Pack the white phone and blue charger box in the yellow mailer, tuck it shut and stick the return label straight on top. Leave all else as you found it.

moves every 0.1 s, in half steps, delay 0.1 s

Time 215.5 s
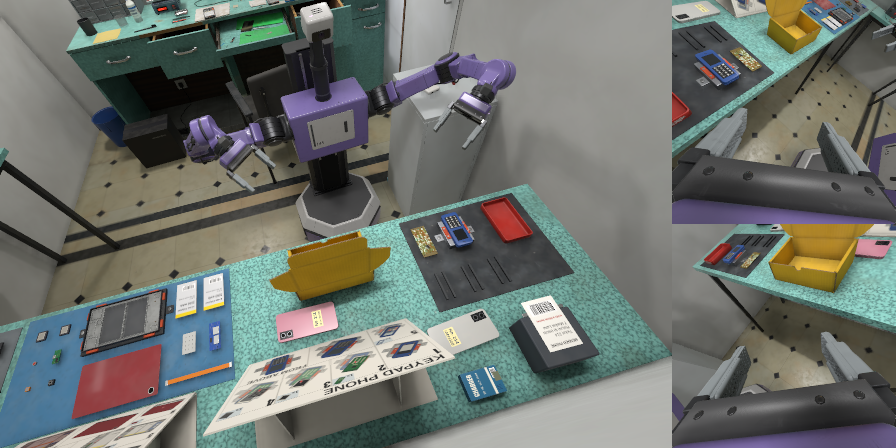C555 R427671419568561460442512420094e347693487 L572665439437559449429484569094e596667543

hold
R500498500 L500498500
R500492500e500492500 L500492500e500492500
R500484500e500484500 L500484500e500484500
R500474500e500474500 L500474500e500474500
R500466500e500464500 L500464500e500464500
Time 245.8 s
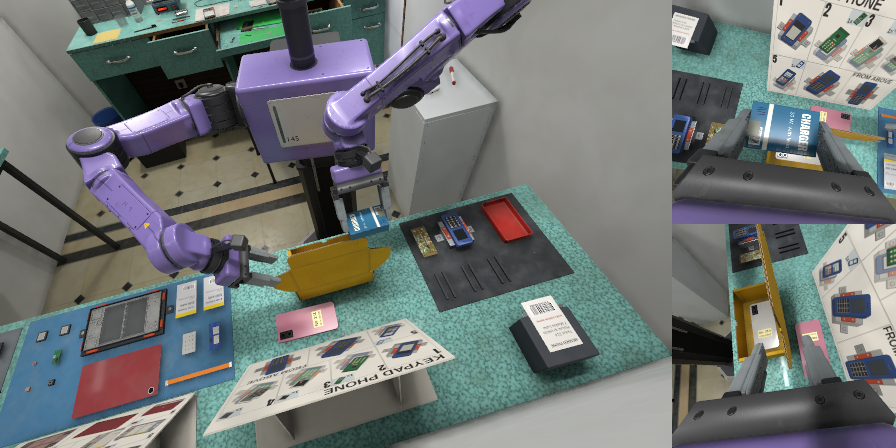C555 R451654330563577514522500402047e359603383 L499637348514583445403500475084e563557407

R500502502500496500500 L414602553
L428620535
L443632520
L452638507502502501500
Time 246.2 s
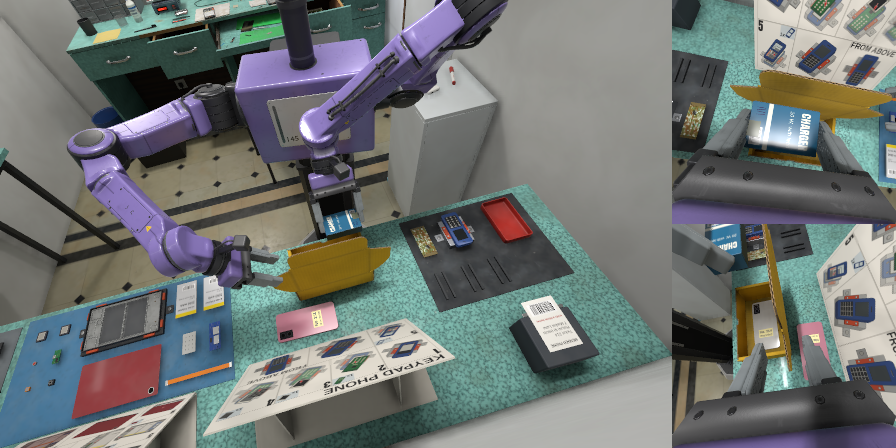C555 R451654330563577515524500403047e359604382 L488651355514582445403500476084e551557398

L456640498e397560421
L457638492
L456618490
L461592493
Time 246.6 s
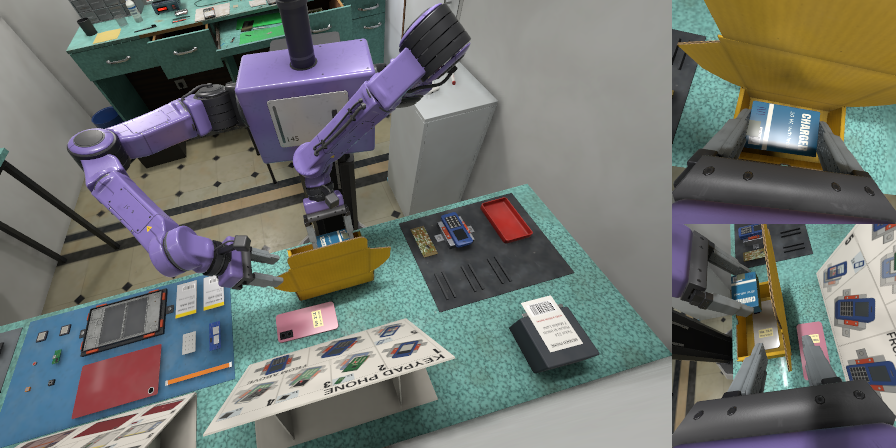C555 R451655330562577515523500403047e359604382 L481672354513583446403500476084e535566386

L472556496
R502500501 L485530499
hold
hold
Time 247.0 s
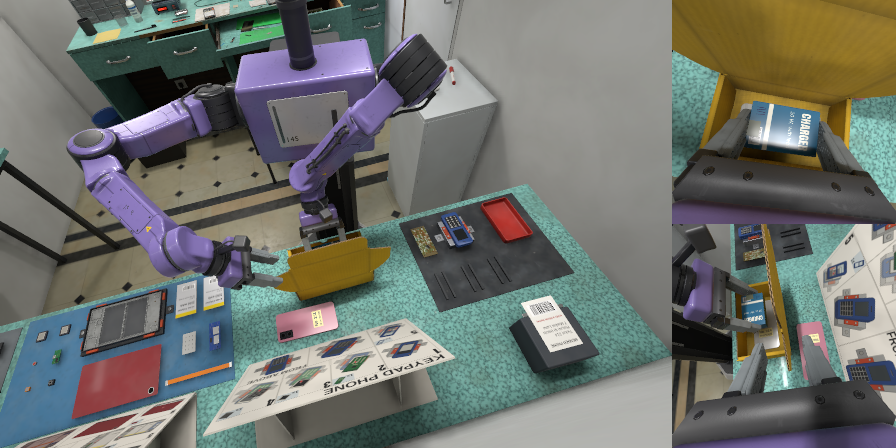C555 R451655330562577515523500403047e359604382 L477682353513583446403500476084e526573380

hold
hold
L500528500
L500556500
L500580502
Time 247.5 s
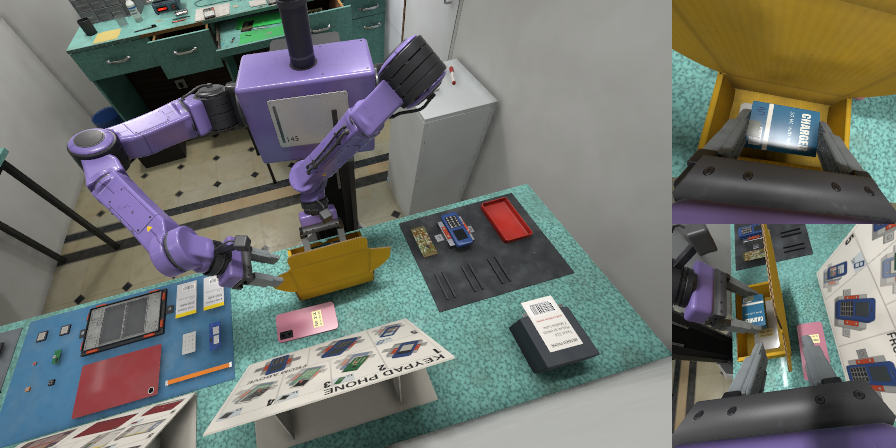C555 R451655330563577515523500403047e359604382 L477684353513583446403500476084e524576379

R502504500 L500584500e460554477
R515518505 L500570500
R533536511 L500548502
R549550515 L500526502
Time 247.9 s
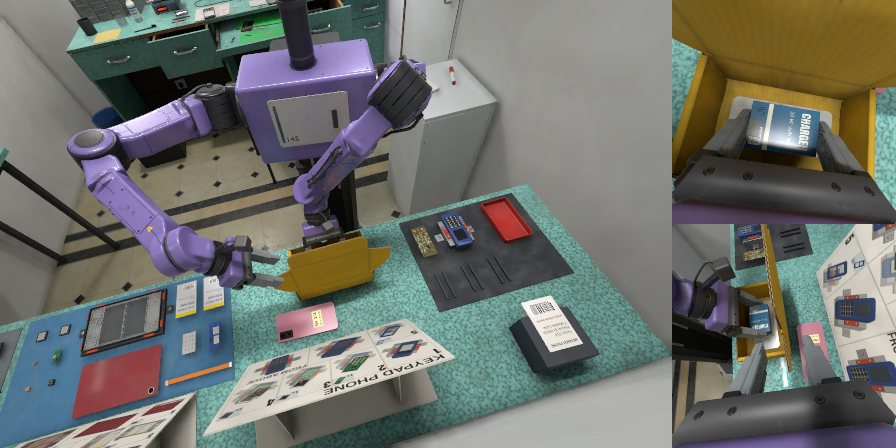C555 R452656330562577515523500403047e360604381 L477696353513583446403500476084e519583375

R555556514 L500512502500502500510
R550550513 L500504500
R539540509 L500496500
R524524507 L500474500
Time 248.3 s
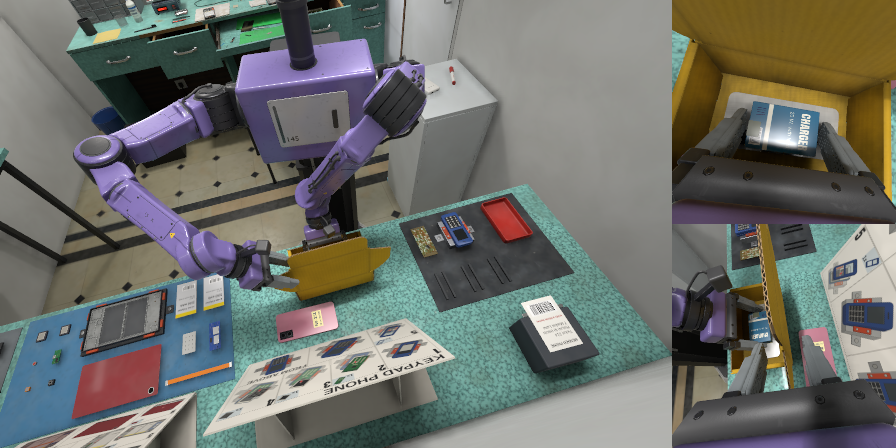C555 R460664332562577515524500403047e364607377 L477698353513583446403500477094e518584375

R511512504500502500460 L500446502
R505504503500502500460 L501410506498510500500
R502500501500500500473 L503384512498522500500e564412545
R502500501500500500500 L508366517498536500500e586400560
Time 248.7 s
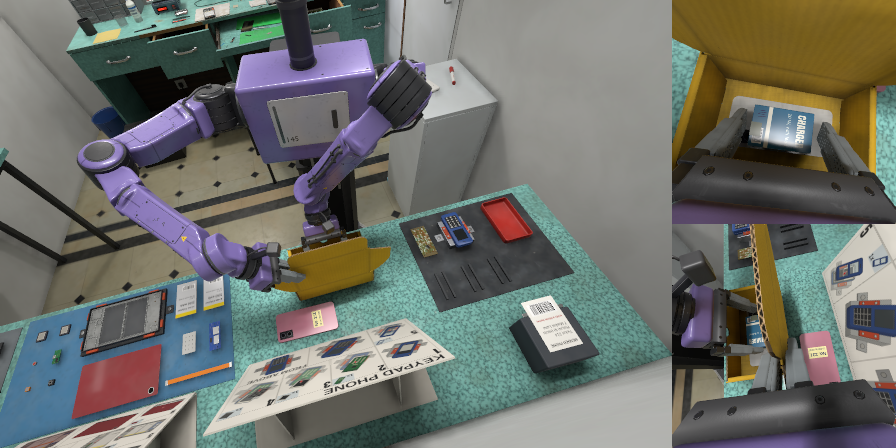C555 R462667333562577515523500403007e364607377 L477690354511583445402499479094e524576378

L515358519496544501460e610400575
L524358515496548501460e633412586
L535358508497550503471e652430598
L545362498497552503500
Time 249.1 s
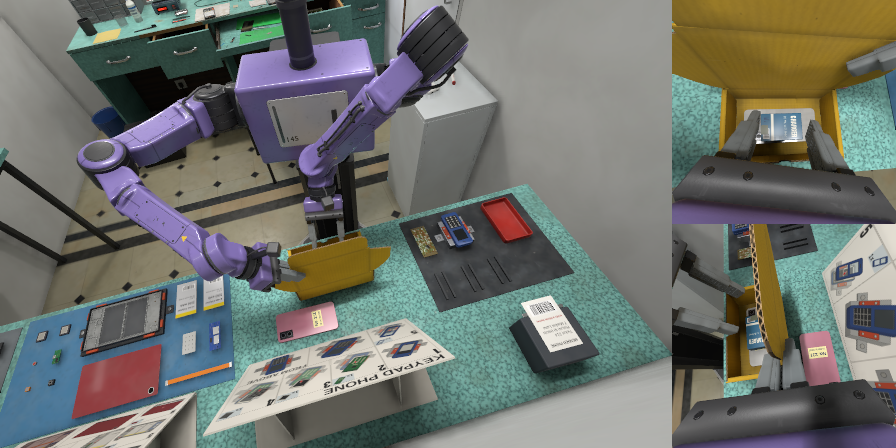C555 R462667333562577515523500403006e364607377 L479668356498582443400499502054e543562391

L553366488497552503500
L564374475496550501500
L571384463496550501500e672548601
L582398448496548501500e663584583
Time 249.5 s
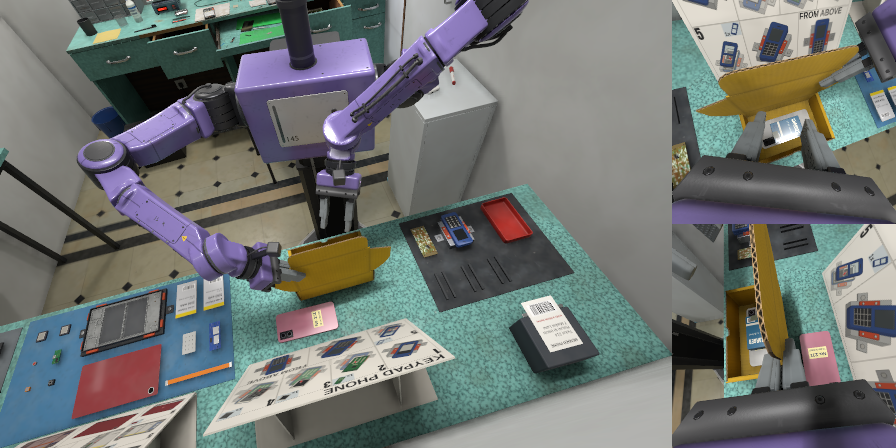C555 R462667333562577515523500403006e364607377 L488647354481581444404498529048e570561408

L592418437497548503500
R500500500 L604446428497548503500
L608476427496550501500
L603512433496552501500
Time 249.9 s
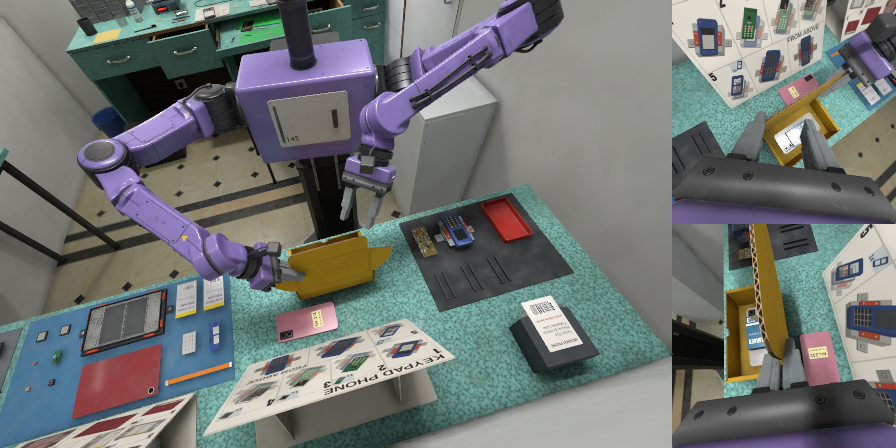C555 R462667333562577515523500403006e364607377 L502634344466580450415497553048e592577417

L593540443496552501500
L576566457496552501500
L561582471496552501500
L545590483494552501500
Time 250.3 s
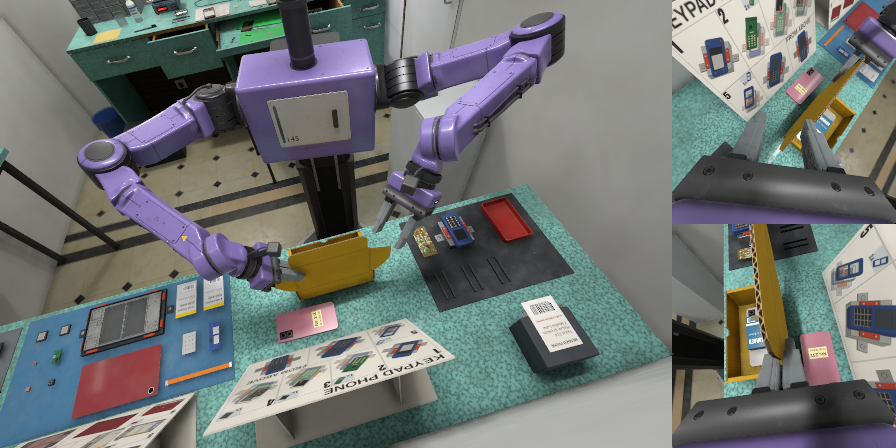C555 R462667333562577515523500403006e364607377 L516640335452578461434497575048e599591418

L533592492494552501500
L522590499494552501500
L515590503496552501500
L508594506496546501500
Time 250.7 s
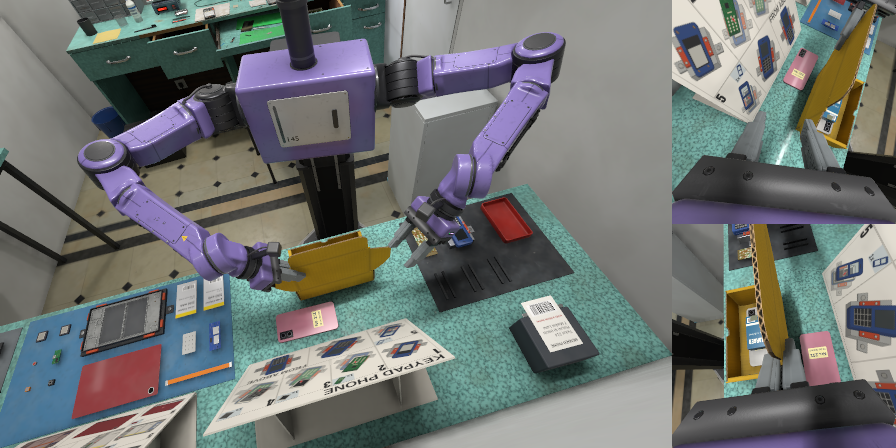C555 R462667333562577515523500403006e364607377 L521653334443577472454499589048e600597417

L502596510496538501500
L492576520498524500500
L484550535
L477524549
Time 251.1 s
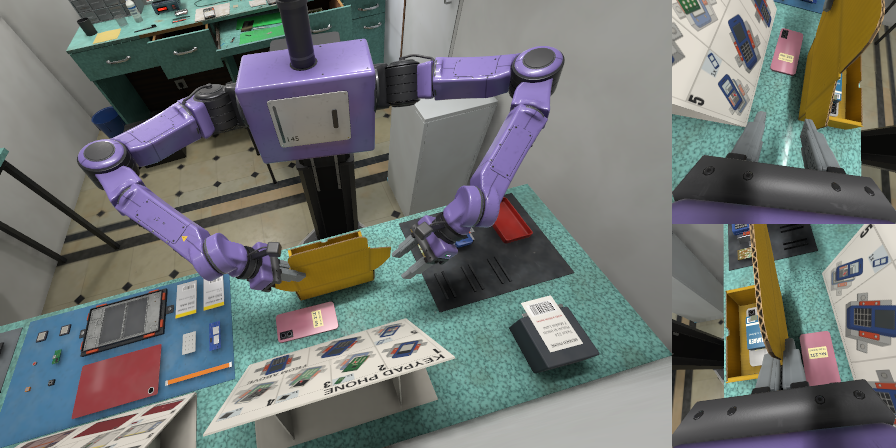C555 R462667333562577515523500403006e364607377 L521669335437576485476500597048e599602411

L472510556
L466502555
L460500548500502500500
L449500535500506500500
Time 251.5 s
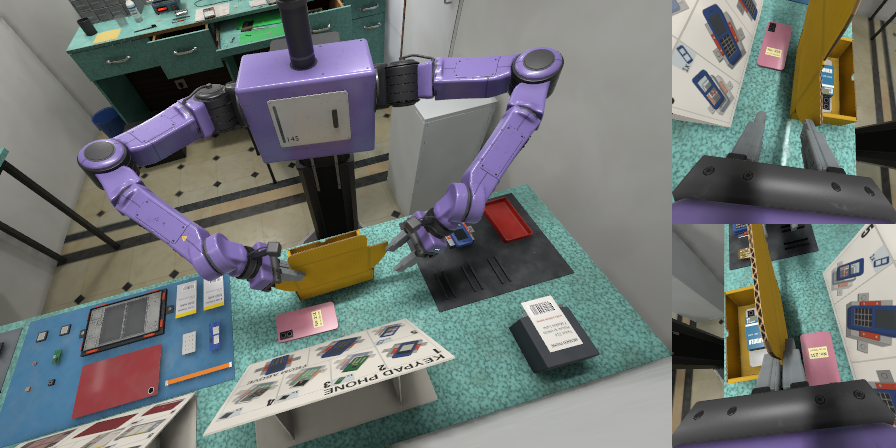C555 R462667333562577515524500403006e364607377 L517670344437577485477500597047e601602415

L441500520500510500500
L433500503500510500500
L430500490
L430500475
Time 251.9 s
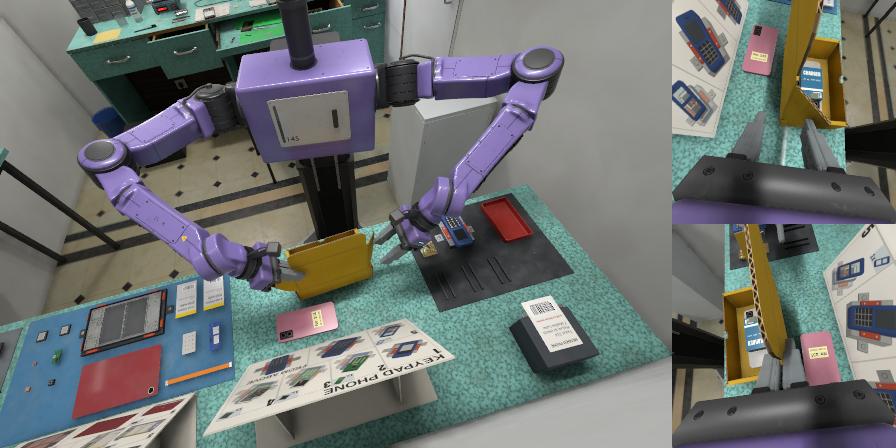C555 R462667333562577515524500403006e364607377 L509671347437577488482500598048e598600409

L437498468
L455498474
L474498484
hold
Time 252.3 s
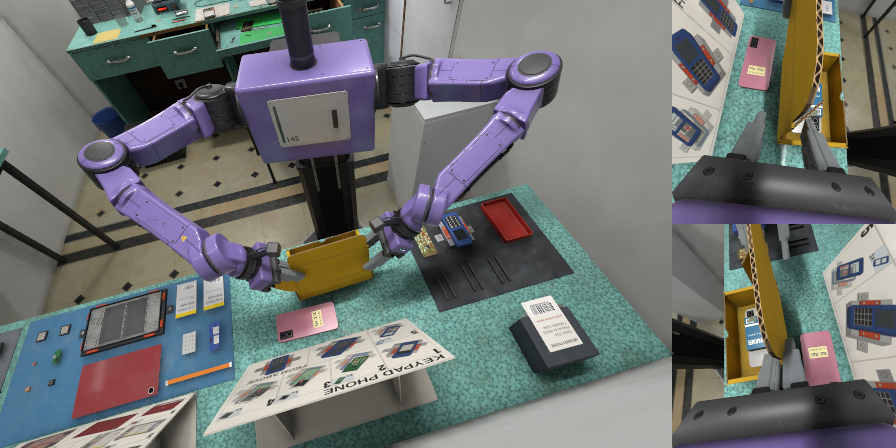C555 R462667333562577515523500403006e364607377 L499670343437577489482500598048e592597400

hold
hold
L500500498500500502460
L500500498500500500460
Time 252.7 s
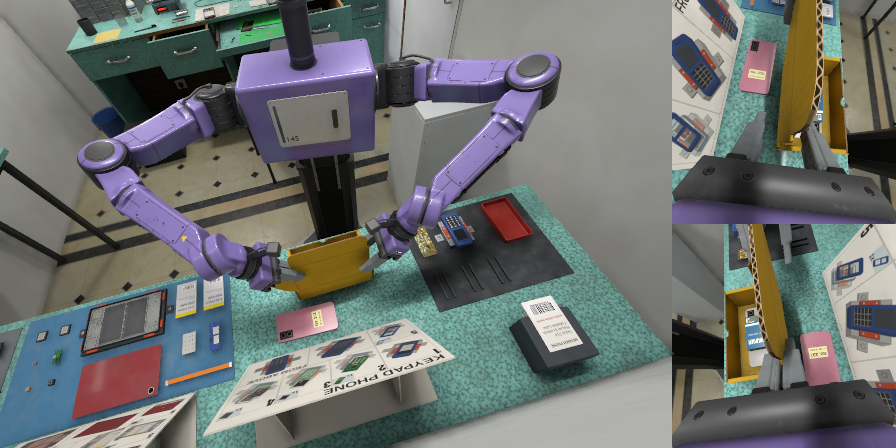C555 R462667333562577515523500403006e364607377 L499670343437577489482500598048e592597400

L500500498500500500463
hold
hold
hold
R478500495500500500540
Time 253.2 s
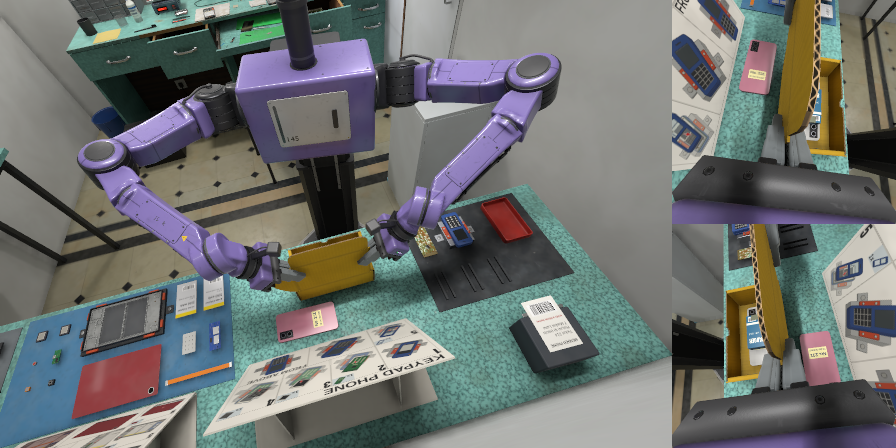C555 R462667333562577515523500403006e364607377 L499670342437577489482500598008e592598400

R452500487500500500540
R415502473500500500524
R392504460
R385506441 L500500500
